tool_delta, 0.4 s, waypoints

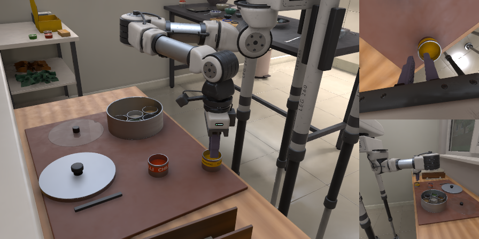R 92 452 674, 0 100 0, -1 0 100, 20. Base. Camera 534, 1 48 88, 100 -1 0

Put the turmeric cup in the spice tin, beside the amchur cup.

R500500531500500500500
